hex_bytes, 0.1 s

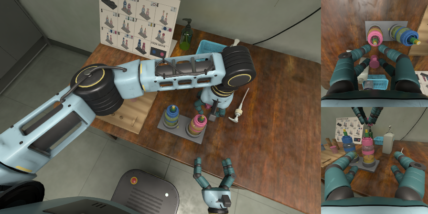R 183 580 52, 3 7 100, 100 0 -3, 82, tips 19 -49 131, 19 49 131, -19 49 131, -19 -49 131. L 164 495 219, 0 100 0, -93 0 37, 14, tips 19 16 131, 19 -15 131, -19 -16 131, -19 16 131. Base. Camera 711, 1 91 41, 100 -1 0

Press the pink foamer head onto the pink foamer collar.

8008008008008008004318008008008008008008008008008008008008008047FE800800800DF68008008008008008008008008008007F27FF800800800
